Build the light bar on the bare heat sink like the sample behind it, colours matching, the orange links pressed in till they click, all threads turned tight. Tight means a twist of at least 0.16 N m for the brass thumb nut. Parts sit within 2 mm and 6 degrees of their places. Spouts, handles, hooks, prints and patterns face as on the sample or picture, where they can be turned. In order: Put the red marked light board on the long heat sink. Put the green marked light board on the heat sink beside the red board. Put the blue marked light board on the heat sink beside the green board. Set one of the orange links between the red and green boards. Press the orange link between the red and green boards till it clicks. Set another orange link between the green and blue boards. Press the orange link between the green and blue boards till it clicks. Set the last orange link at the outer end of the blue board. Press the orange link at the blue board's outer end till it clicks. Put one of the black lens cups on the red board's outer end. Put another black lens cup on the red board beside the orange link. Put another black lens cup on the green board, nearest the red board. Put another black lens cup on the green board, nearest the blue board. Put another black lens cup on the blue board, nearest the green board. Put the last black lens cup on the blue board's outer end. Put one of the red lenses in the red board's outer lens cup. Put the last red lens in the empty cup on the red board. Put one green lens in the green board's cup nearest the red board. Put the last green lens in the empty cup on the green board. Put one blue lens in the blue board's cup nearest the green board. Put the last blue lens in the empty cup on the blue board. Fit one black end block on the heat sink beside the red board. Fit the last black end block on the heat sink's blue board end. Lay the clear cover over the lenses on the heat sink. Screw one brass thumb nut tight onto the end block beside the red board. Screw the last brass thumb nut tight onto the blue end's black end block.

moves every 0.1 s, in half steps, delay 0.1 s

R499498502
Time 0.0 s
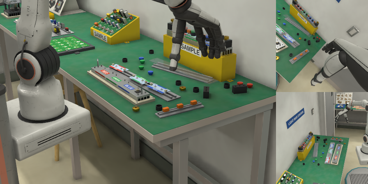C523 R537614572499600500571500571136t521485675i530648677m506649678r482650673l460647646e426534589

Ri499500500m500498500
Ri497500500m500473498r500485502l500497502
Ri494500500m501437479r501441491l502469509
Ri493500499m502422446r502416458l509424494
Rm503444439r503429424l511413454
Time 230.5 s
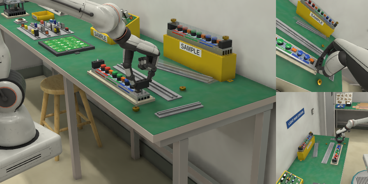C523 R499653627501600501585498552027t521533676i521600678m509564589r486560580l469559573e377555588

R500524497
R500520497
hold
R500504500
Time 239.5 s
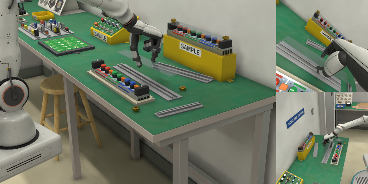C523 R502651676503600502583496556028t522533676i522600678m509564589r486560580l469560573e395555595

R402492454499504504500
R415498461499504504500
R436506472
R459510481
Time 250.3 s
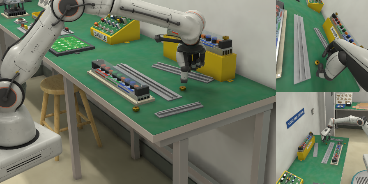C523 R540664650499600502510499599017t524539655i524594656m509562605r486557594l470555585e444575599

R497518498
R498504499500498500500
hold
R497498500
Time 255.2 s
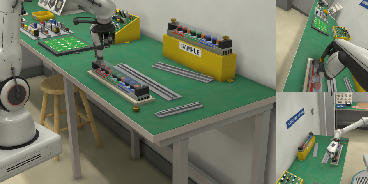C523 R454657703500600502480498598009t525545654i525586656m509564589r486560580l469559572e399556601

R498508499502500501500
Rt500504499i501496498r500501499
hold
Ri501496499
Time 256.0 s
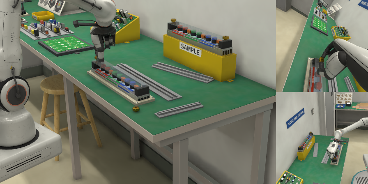C523 R454659704499600504484496599007t524546654i526585656m509564589r486561579l469559572e399556601

R499502494500526500500
R498502493500536497500
R499502492500544497500
R498502493501546498500
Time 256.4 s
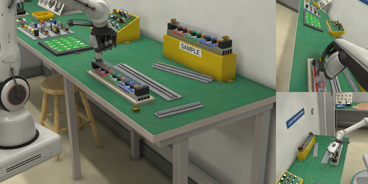C523 R454659703500600503504497600007t524547654i526586656m509564589r486561579l469559572e394555597

R498502493501540498500
R496502495498534499500
R496502495498534499500
R496502495501532498500
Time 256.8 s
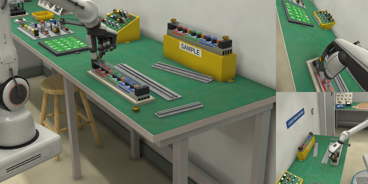C523 R454659702501600503535497594007t525547654i526586656m509564589r486561579l469559572e389554592

R495502496501530498500
R495502496498530499500
R495502496498530499500
R495502496500534500500
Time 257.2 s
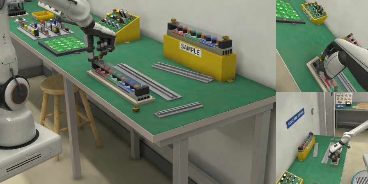C523 R454659702502600502556497583007t524547654i526586657m509564589r486561579l469559572e388554590

R495502496500536500500
R494502498498536499500
R494502498498540499500
R494502498498550499500
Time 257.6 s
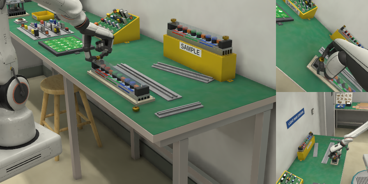C523 R454659701503600502575497566007t524547654i526586657m509564589r486561579l469559572e388554590

R494500498500556497500
R493500500500558497500
R493502500498560499500
R492502501497560500500
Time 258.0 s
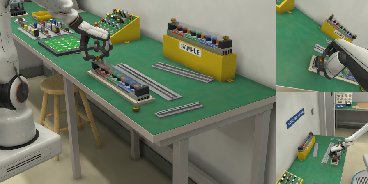C523 R453658701504600501595496531007t524547654i525586657m509564589r486561579l469559572e390555595

R492500501497562500500
R493500502498564499500
R493502502498564499500
R495502504497564500500
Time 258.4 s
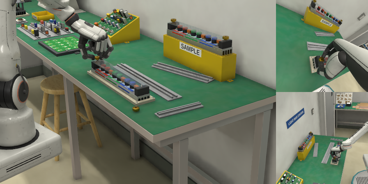C523 R452658701504600499599496485006t524547654i525587657m509564589r486561579l469559572e392556608

R495502504497562500500
R495502504497562500500
R496502505497562500500
R496502505499564502500
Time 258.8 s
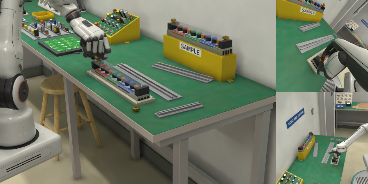C523 R451658701503600497581495441006t524548654i525587657m509564589r486561579l469559572e396562624

R496502505500564500500
R496502505500564500500
R499502504499564502500
R499502504499562502500
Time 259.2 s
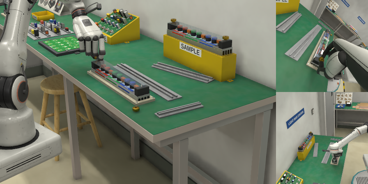C523 R451658702502600496545495411006t525548654i525587657m509564589r486561579l469559572e401569636

R499502504499562502500
R499502504500562500500
R500502503500564500500
R502502501500564500500
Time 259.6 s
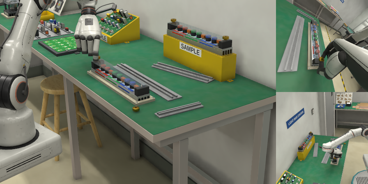C523 R450658703500600495499495400006t525548654i525587657m509564589r486561579l469559572e409577644

R503502502500562500500
R503502502502562501500
R503502502502562501500
R504502501502564501500
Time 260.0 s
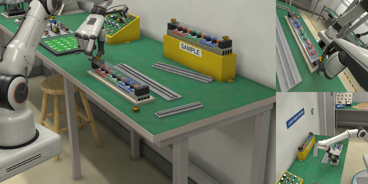C523 R451659704499600495453495412006t525547654i526586657m509564589r486561579l469559572e416582647

R504502501502564501500
R504502501502564501500
R503502500503560500500t502504499
R504502498503550500500
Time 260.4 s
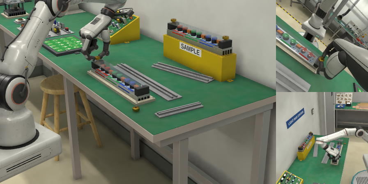C523 R451659704497600496418495443006t525547654i526586656m509564589r486561579l469559572e422582644

R504502498503536500500t501503500i500496499
R502502497502518501500t499501500i500499500
Rt499500500i500501500
Rt499499500i500502500
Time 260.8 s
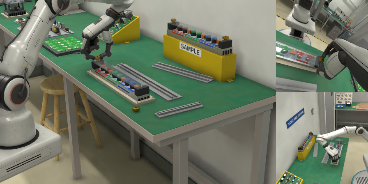C523 R452659705496600497406496467007t525546654i525586656m509564589r486561579l469559572e424580640

Rt500498500i500502500
Rt500497500i500503500
Rt500496500i500504500
hold
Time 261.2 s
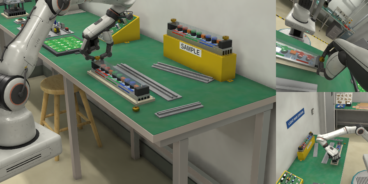C523 R452659704496600497406495467010t525545654i525589656m509564589r486561579l469559572e424579640

Rt500499500
Ri499500500
Ri500499500
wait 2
Ri500501500m500498507r500497504l501498505
Rt500499500m500499508r500497509l500498504
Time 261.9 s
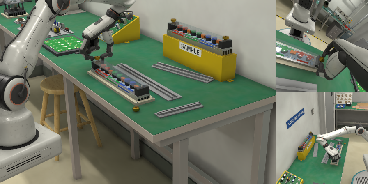C523 R452659704496600497406496467014t525542654i525591656m509564589r486561579l469559572e424579640

Rt500499501i499501500m500499508r500498506l501497508
R500498497m500500509r500499503
Rm500499508r500500503l500500504
Rl501500503
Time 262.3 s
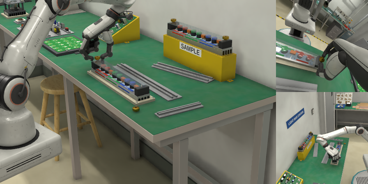C523 R452659704496600497406496467014t525542654i524592656m509562599r486558587l469556580e424579640

Rr500500503
Rr500500503l501500502
R501498496503490500500l500500501
R499498494503480500500r500499502
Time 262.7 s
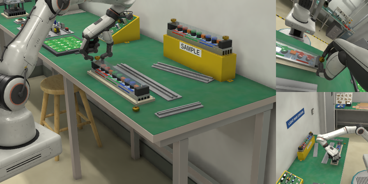C523 R452659704496600497406496467014t525542654i524592656m509561604r486558591l470556583e424579639

R498496493500474500500
R500496493500470500500r500500501
R499498494500454500500m500501501r500500501l501500501
R498498496497436500500
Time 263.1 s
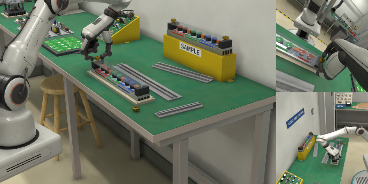C523 R452659703497600499413496450014t525541655i524592656m509561604r486557593l470556584e423580641

R497500498496422499500
R498500496497412498500
R498498496498406499500
R499498494498404499500
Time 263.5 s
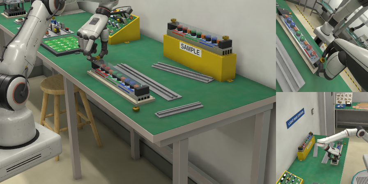C523 R452659703498600497453496412014t525541655i524592656m509562605r486557593l470556584e417581646

R499498494497406498500
R501498496497404498500
R500496497498402499500
R500496497501404498500
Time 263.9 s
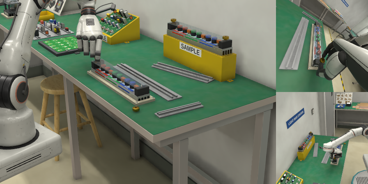C523 R452659702500600495523495403014t525541655i524592656m509562605r486557593l470556585e406573641

R501496496501406498500
R501496496501404498500
R501496498501404498500
R501496498502404497500
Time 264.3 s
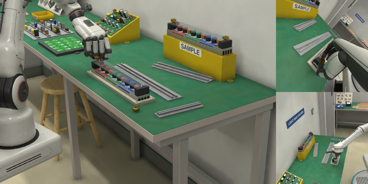C523 R453658702502600496582496442014t525541655i524592656m509562605r486557593l470556585e397562624

R501498496504406498500
R501498496503406500500
R501496498503414500500
R501496498504424501500
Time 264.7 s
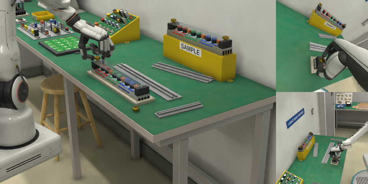C523 R453659702504600498599496511014t525541655i524592656m509562605r486557593l470556585e391555603

R502498497504432501500
R502498497504442501500
R501496498504456501500
R503496500503464500500
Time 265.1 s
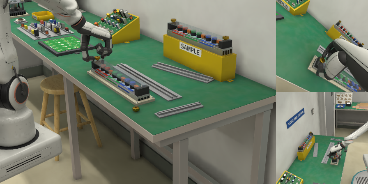C523 R453659702503600500581497559014t525541655i524592656m509562605r486557593l470556585e388554592

R503498500503468500500
R503498500503470500500
R503498500503472500500
R503498500502472501500
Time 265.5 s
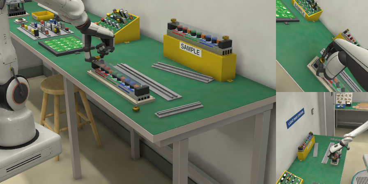C523 R454659702504600502563496578014t525541655i524592656m509562605r486557593l470556585e388554590

R501500498502470501500
R501500498502470501500
R501498498502470501500
R503498500502470501500
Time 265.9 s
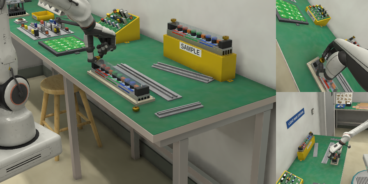C523 R454659702503600503544496590014t525541655i524592656m509562605r486557593l470556585e388554591

R503498500500470500500
R501500498500470500500
R498500499500462503500
R500500500500454503500
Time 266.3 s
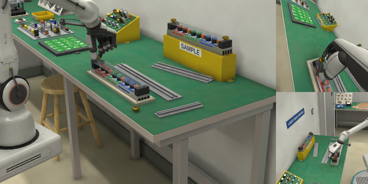C523 R454659703502600503522496597014t525541655i524592656m509562605r486557593l470556585e391554593

R502500501500448500500
R500500500500442500500
R499500502499430502500
R499500502499418502500
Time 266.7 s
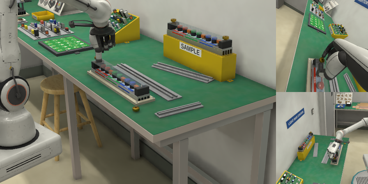C523 R454659703501600504484496599014t525541655i524592656m509562605r486557593l470556585e398556600

R498502499499410502500
R497502498498408503500
R497502500496406502500
R497502500496410502500
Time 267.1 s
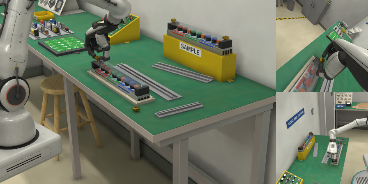C523 R453658704498600505427496568014t525541655i524592656m509562605r486557593l470556585e412561614

R497502498494428501500
R498500496494452501500
R500500497494476501500
hold
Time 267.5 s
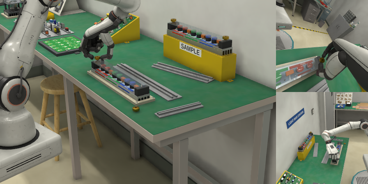C523 R452658704497600503402496522014t525541655i524592656m509562605r486557593l470556585e421569626

R500500497
hold
R500498497500500500500
Rt500501500i500499500
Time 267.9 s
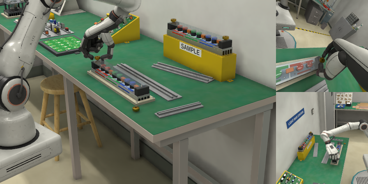C523 R452659704496600501402496519014t525541655i524592656m509562605r486557593l470556585e422570627

Rt500505500i501495500
hold
Ri501495500
Rt500497500i500495500
Rt500499499i500499499
Rt500502498i500497498m500500498r500500498l500500498
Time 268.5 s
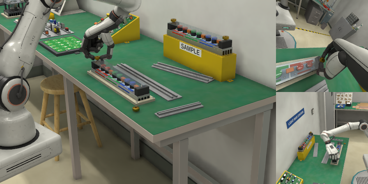C523 R452659704496600501402496519010t525543655i525587657m509562605r486557593l470556585e422570627

Rt500505498i500496498m500499495r500500496l500500496
Rt500502499i500498499r500500496l501500496
R500498497500508500500t500502500i500497500m500500495r500500496l501501496
R500496497500518500500m500500495r500500496l501501496
R502496497502524501500t500503500i500497499r500500496
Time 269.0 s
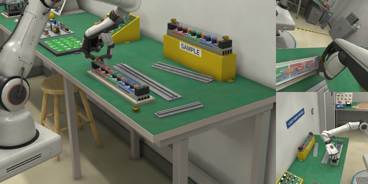C523 R452659704496600501402496521008t524545654i525587656m509561600r486557589l470556580e421570627

R502498497502526501500t501504499i501497498m500500496r499501496l500501497
R504498495501548498500i501496498m500501496r499501497l500501497
R504496495501576498500t501504499i501495498m500501496r499501497l500501497
R504496495503590500500t501505498i501494498m500501497r500501497l500501497
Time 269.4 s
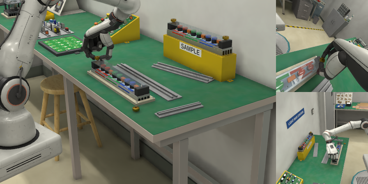C523 R453659704496600501411496544007t524546654i525586656m509562594r486557584l470558576e418566621

R504496495503594500500m500501497
R504496495504592498500i501494497r500502498l500501498
R504496495502588497500m500501498
R502496494502578497500r499502499
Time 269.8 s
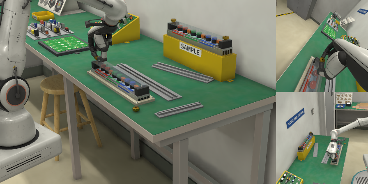C523 R453659703497600502459497591007t525546654i525586656m509563590r486559581l469559573e405558606

R501496496504564495500r499502499
R501496496504552495500
R501496496502548497500
R501496496501544498500
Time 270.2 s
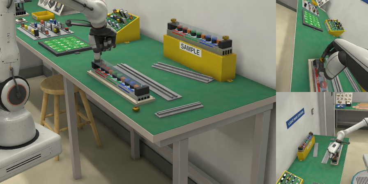C523 R454659703500600503508497600008t525546654i525586656m509564589r485561580l469559572e393555596

R501496496501536498500
R500496497500530497500
R500496497500530497500
R500496497500530500500
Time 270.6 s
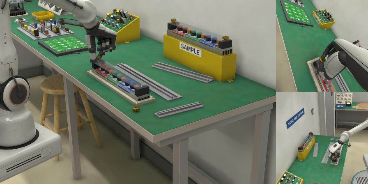C523 R454659702502600503537497593008t525546654i525586656m509564589r485561580l469559572e389554592

R498496499500530500500t500506498i501493498
R498496499500530500500
R498496499501532498500
R498496499500532500500
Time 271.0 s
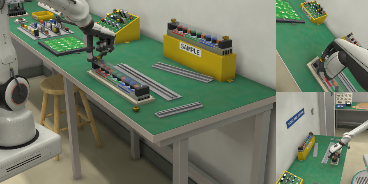C523 R454659702502600502557497582008t524546654i525586657m509564589r485561580l469559572e388554590

R498496499500532500500
R500498497500532500500
R500496497500532500500
R498496499498540499500
